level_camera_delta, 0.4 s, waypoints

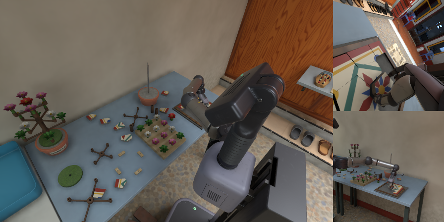R 288 824 907, -18 98 1, 73 14 -67, 34, tips 12 7 105, 13 69 105, 6 38 53, -9 36 47. Base. Camera 867, 3 69 72, 100 -5 0

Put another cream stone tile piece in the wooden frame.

R499508502500500501484t500516499i501485498m500500500r500500500 B500500500
